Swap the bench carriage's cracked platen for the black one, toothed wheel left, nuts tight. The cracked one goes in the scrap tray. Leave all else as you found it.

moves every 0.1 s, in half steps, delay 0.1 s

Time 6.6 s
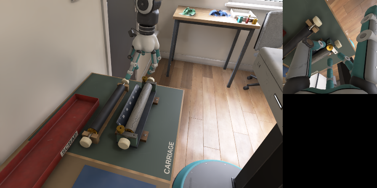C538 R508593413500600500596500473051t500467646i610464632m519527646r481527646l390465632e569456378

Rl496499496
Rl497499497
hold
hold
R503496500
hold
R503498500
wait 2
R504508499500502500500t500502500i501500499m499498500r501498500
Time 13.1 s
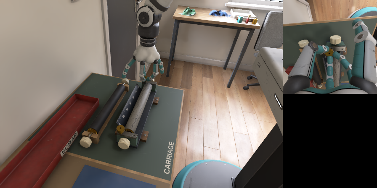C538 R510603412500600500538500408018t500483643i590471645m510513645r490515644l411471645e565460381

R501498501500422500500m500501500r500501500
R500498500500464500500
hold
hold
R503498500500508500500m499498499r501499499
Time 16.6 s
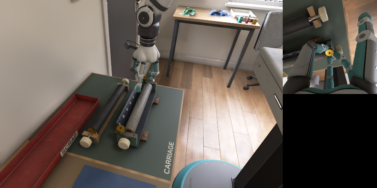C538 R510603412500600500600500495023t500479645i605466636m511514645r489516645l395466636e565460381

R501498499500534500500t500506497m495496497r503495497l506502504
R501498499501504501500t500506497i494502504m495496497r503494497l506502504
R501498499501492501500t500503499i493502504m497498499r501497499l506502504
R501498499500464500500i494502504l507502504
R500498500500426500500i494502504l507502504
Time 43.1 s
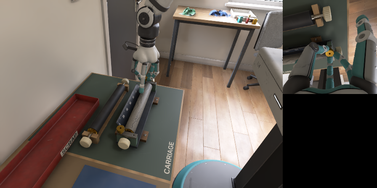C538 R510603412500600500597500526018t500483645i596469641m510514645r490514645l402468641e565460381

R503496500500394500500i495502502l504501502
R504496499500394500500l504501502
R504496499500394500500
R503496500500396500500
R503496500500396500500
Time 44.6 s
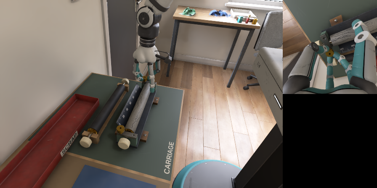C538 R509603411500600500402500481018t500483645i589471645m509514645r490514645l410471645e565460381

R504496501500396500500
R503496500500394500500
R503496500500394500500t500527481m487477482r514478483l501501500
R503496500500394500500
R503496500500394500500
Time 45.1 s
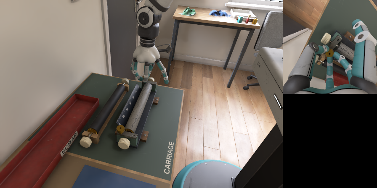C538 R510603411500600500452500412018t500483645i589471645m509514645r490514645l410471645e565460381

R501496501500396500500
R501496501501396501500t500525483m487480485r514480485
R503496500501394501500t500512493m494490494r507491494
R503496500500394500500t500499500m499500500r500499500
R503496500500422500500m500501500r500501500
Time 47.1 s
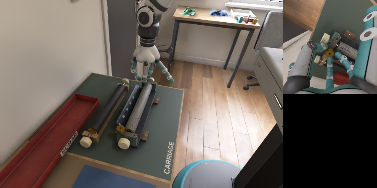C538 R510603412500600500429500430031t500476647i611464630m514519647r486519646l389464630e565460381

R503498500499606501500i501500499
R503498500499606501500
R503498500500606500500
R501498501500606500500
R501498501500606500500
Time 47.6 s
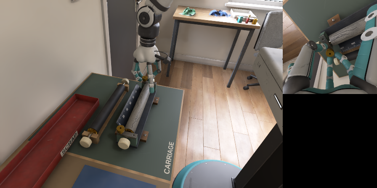C538 R510603411500600500402500521031t500476647i613464629m514519647r486519646l387463629e565460380

R503498500499606501500
R501500499499606501500
R503498500500606500500
R503498500500606500500
R501498501500606500500
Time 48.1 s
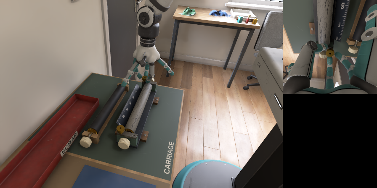C538 R510603411500600500465500594031t500476647i613464629m514519647r486519646l387463629e565460381

R501498501500606500500
R503498500500606500500
R501498499500606500500
R501498499501606501500
R501500501501606501500
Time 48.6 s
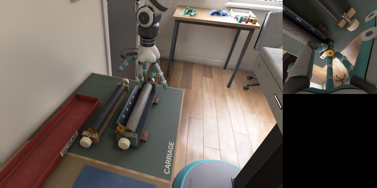C538 R510603411500600500560500580031t500476647i613464629m514519647r486519646l387463629e565460381

R503498500499606501500
R503498500499606501500t500503500m499497500r501499501
R503498500500606500500t500505500m497496500r502497501
R500498500500592500500t500505500m497496500r503496500
R500498500500552500500t500501500m499498500r502497500
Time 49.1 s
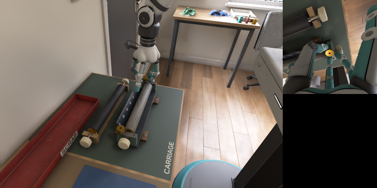C538 R510603411500600500600500493028t500479647i613464629m513517647r487518647l387463629e565460381

R503500500500514500500t500503498i499500501m499498498r502498498l501500501
R503498500500494500500t500507496i497501503m496495497r503496497l504501504
R503498500500478500500t500506496i494502505m497496497l506502505
R503498500500442500500t500505497i494502505m498497498r502498498l506502505
R503498500500410500500t500506497i494502505m498496498r503497498l506502505
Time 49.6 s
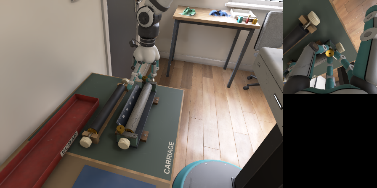C538 R510603411500600500597500478021t500481646i610465632m511515646r489515646l391464632e565460381

R503498500500396500500i494502505l506502505
R503496500500394500500t500508496i494502504m497495497r504496497l506502504
R503496500500394500500t500509496i494502504m496494497r504495497l506502504
R503498500500394500500i493502504l506502504
R503498500500396500500i493502504l506502504
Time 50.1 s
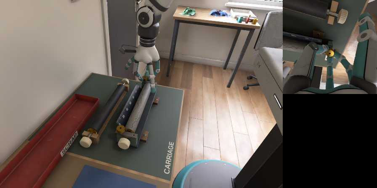C538 R510603411500600500570500572020t500482646i600468639m511515646r489514645l401467639e565460381

R503498500500396500500t500509495i493502504m495494496l507502504
R503498500500394500500i494502503
R503498500500394500500i495502503m495493496l504501502
R503498500500394500500
R503498500500396500500r504494497l503501501
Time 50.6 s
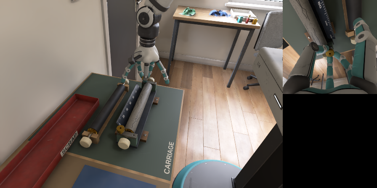C538 R510603411500600500479500598020t500482645i591471644m511515646r489515645l408470644e565460381

R503498500500396500500
R503498500500394500500
R503498500500394500500
R503498500500394500500
R503498500500394500500
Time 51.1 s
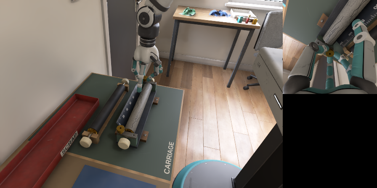C538 R510603411499600500407499536020t500482645i590471645m511515646r489515646l411471645e565460381

R503498500501396499500
R503498500501396499500
R503498500500394500500
R503498500500394500500
R503498500500394500500
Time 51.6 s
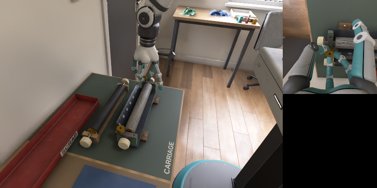C538 R510603411500600500413500450020t500482645i590471645m510515646r489515646l411471645e565460381

R503498500500394500500
R501498501500396500500
R501498501500396500500t500508496m497493496r506494496
R503498500500394500500
R503498500501394501500t500506497m498494497r505496497
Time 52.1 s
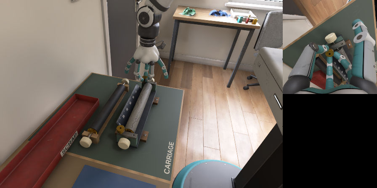C538 R510603411500600500504500400020t500482645i590471645m510515646r489514646l411471645e565460381

R503498500501394501500t500503499m499498499r502498499
R503498500500398500500t500500499m500501500r499500500
R503498500500430500500t500500499r499501500
R501498501500472500500t500500499m501501500
Rt500500499m501501500r500502500
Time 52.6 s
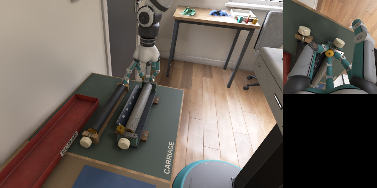C538 R510603411500600500573500432023t500480646i590471645m510516646r487515646l411471645e565460381

R501498499t500498500m502502500r499502500
Rr499502500
hold
R501498501500516500500i505498497m501501500l494498497
R501498501500558500500t500499500i513496492m501501500r500501500l486496492
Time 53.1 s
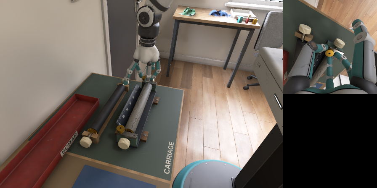C538 R510603411500600500575500434028t500478646i590471645m512518646r486517646l411471645e565460381

R503500500500592500500t500498501i513496492m501501501l484495490
R501500499500604500500i513496491m501501501r500501501l485495490
R501498499500606500500i510497493r500501501l490497493
R501498501500606500500i507497494l493498494
R501498501500606500500i506498495
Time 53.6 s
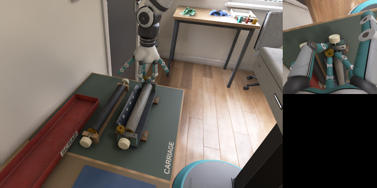C538 R510603411500600500497500400031t500476647i608466634m513519647r486519647l390464632e565460381

R503498500500606500500i504498496
R501498499500606500500l496499497
R501498499500606500500
R501498501500606500500l498499498
R501498501500606500500
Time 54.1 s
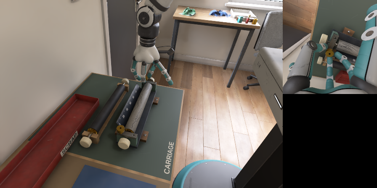C538 R510603411500600500420500440031t500476647i612463629m513519647r486519647l388464630e565460381

R503498500500606500500
R503500500500606500500
R501498501500606500500
R501498501500606500500
R503498500501606501500
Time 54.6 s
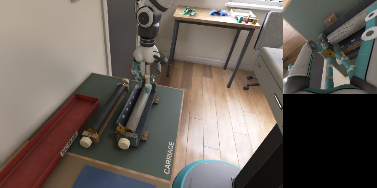C538 R510603411500600500406500535031t500476647i612463629m513519647r486519647l387463629e565460381

R503500500501606501500
R501498499499606501500
R501498499499606501500
R501498501500606500500
R501498501500606500500
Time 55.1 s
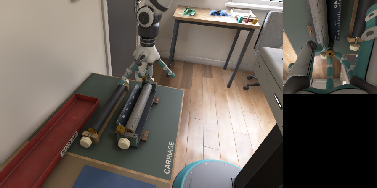C538 R510603411500600500489500599031t500476647i612463629m513519647r486519647l387463629e565460381

R503498500500606500500
R503498500500606500500
R503498500500606500500
R500498500501606501500
R501498499501604501500
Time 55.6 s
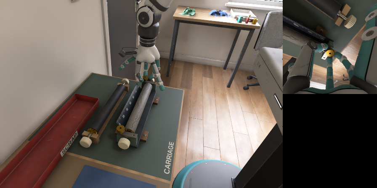C538 R510603411500600500577500564031t500476647i612463629m513519647r486519647l387463629e565460381

R503498500500604500500t500502500m499498500r501498500
R503500500499606501500t500505500m497496500r503496500
R501500501500602500500t500505500m497496500r503495500
R503498500500566500500t500501500m500499500r501499500
Rt500503498i500500501m498497498r502497498l501501501
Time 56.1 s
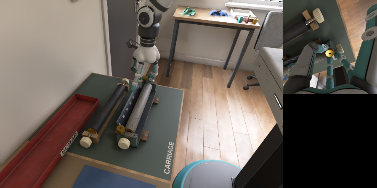C538 R510603411500600500598500481024t500480647i612463629m511516647r488516647l387463629e565460381

R503498500500498500500t500507496i498501502m496495497r504495496l503501503
R501498501500486500500t500509495i494502505m496494496r505494496l506502506
R500498500500454500500i494502505
R503498500500416500500t500509496i494502505m496494497l506502505
R503496500500398500500t500509496i494502505r505494497l506502505
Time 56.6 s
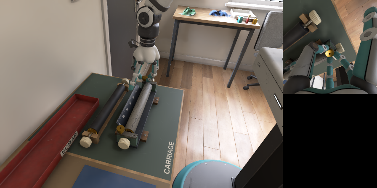C538 R510603411500600500600500495020t500481646i607465634m510515646r489514646l393465635e565460381

R503496500500396500500i494502504m496493496r505494496l506502505
R503498500500394500500t500510495i494502504l505502504
R503498500500394500500i494502504l503501502
R501498499500394500500i493502504
R501498499500396500500i493502504
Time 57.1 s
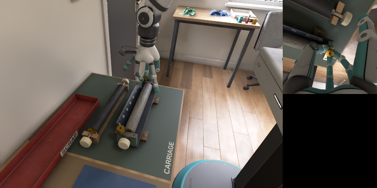C538 R510603411500600500559500581020t500481646i598468640m511514646r490514646l401468641e565460381

R503498500500396500500t500509495i493502504m495493496
R503498500500394500500
R503498500500394500500i496502502
R503498500500394500500
R503498500499394499500
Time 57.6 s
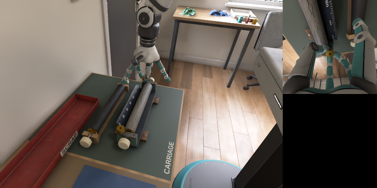C538 R510603411500600501475499597020t500482646i590470644m510515646r489514646l403469642e565460380

R503498500499396499500
R503498500500396500500
R503498500500394500500
R503498500500394500500
R503498500500394500500
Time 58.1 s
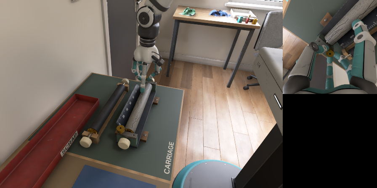C538 R510603411500600500405500532020t500482646i589471645m510515646r489514646l403469642e565460381

R503498500500396500500
R503498500500396500500
R503498500500394500500t500508496m496491495r507494496
R503498500500394500500
R503498500500394500500
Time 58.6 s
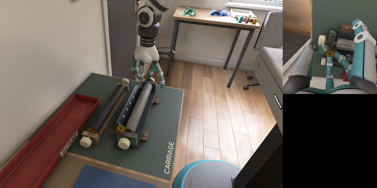C538 R510603411500600500427500431020t500482646i589471645m510515646r489515646l403469642e565460381

R503498500500394500500
R503498500501396501500
R503498500501396501500m495493496
R503498500501394499500t500508496r505493496
R501498501501394499500t500504498m497497498r502497498l499500499
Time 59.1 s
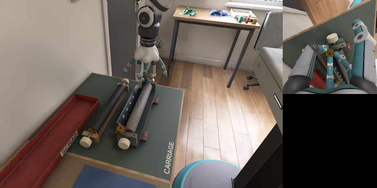C538 R510603411499600500507500400020t500482646i589471645m511514646r490515646l403469642e565460381

R501498501500396500500t500500499m501500500r500501500l499500500
R503498500500418500500t500499500r500501500
R503498500500460500500m501500500r500501500l498499499
Rm500501500r499501500
Rt500499500i502499499m501502500r499502500l499500499
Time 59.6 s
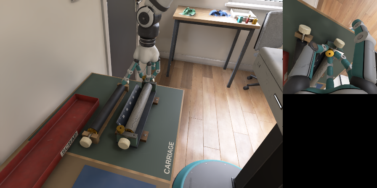C538 R510603411500600500575500434023t500480646i589471645m512515646r489516646l403468642e565460381

Rt500498500r498502500
R501498501500520500500t500497500
R500498500500562500500t500498500i507498497m501502500l494498496
R501498499499594501500i512496493r499501500l491497494
R503498500500604503500t500499500i513496492l487496491
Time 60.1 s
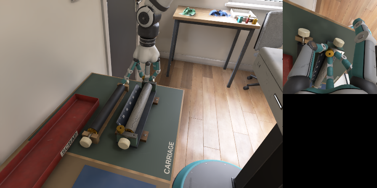C538 R510603411500600500552500414029t500477646i595469643m513517646r487518646l405469643e565460381

R501498501500606500500i512496491m501501500r499501500l491497493
R503498500500606500500i511496492m501501501l489496491
R501500499500606500500i508497493
R501498499500606500500
R501498501500606500500l496499496
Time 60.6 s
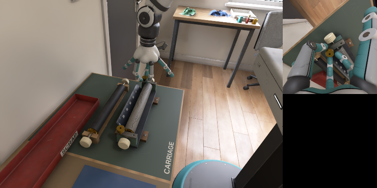C538 R510603411500600500465500406031t500476646i610464631m514519647r486519646l392465633e565460381

R501498501500606500500
R503498500500606500500l498499498
R503498500500606500500
R503498500499606501500
R500500500499606501500
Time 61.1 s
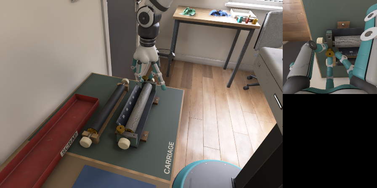C538 R510603411500600500402500478032t500476646i612463629m514519647r486519646l389464631e565460380

R501500501500606500500
R503498500500606500500
R503498500500606500500
R501498499500606500500
R500498500500606500500
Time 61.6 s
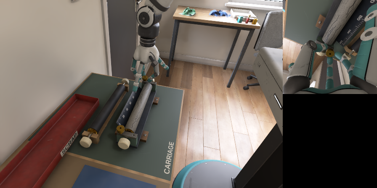C538 R510603411500600500436500577032t500476646i612463629m514519647r486519646l388463630e565460381

R501498501500606500500
R503498500500606500500
R503498500501606501500
R503498500501606501500
R503498500499606501500
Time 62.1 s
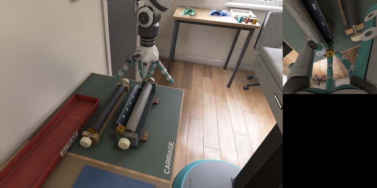C538 R510603411500600501530499595032t500476646i612463629m514519647r486519646l388463630e565460380

R501498501499606501500
R501498501500606500500
R501500499500606500500
R501500499500606500500t500501501m498498500r500499501
R503498500500606500500t500504501m496496500r502497501
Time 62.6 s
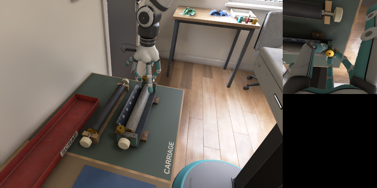C538 R510603411500600500593500536032t500476646i612463629m514519647r486519646l388463630e565460381

R501498501500598500500t500505500m496496500r502496500
R503498500500560500500t500505500m497496500r503495500
Rt500504498m498497498r502497498
R501498499500496500500t500507496i496501503m496494496r504495497l502501502
R501498499500484500500t500510495i494502505m495493496r505494496l506502505
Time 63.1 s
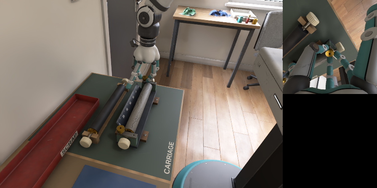C538 R510603411500600500596500471022t500481647i612463629m511515647r489515646l388463630e565460381

R503498500501450501500i494502505l508503507
R503498500501416501500i494502505m495494496l508503506
R503498500500400500500t500510495i494502505m495493495r504493496l504502503
R503498500500396500500i494502504l502501501
R503498500500396500500i494502504
